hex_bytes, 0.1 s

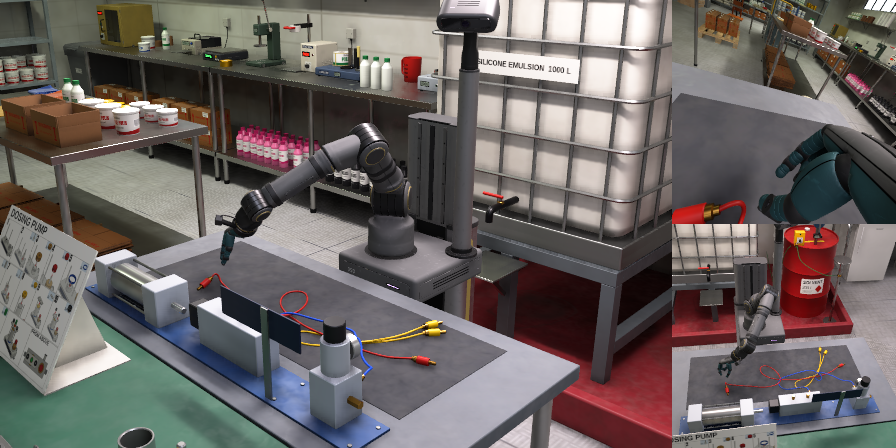R -309 756 1814, -36 93 -11, -24 2 97, 12, tips 13 22 104, 13 56 105, 5 36 62. Base. Camera 1696, -1 34 94, 100 2 0

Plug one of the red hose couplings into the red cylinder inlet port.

7D97E17C88278C67CEDA7800800800800818803800800800800800800
